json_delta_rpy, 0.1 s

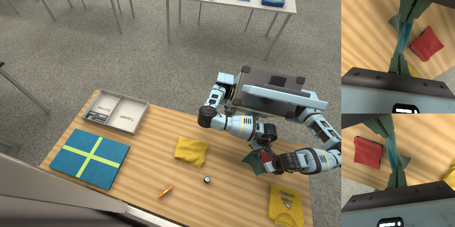R 430 26 170, 11 10 -99, 59 -81 -1, 2. L 503 82 166, -12 -8 -99, -58 82 0, 4. Base. Camera 908 -321 1136, -51 -19 -84, -32 95 -2

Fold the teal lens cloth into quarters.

{"right": {"position": {"x": -6.7, "y": 6.5, "z": 1.5}, "rotation": {"roll": 0.1, "pitch": -0.1, "yaw": 3.0}, "grip": 0.01}, "left": {"position": {"x": -10.7, "y": 8.9, "z": 2.0}, "rotation": {"roll": -0.1, "pitch": 0.1, "yaw": 3.2}, "grip": 0.01}}
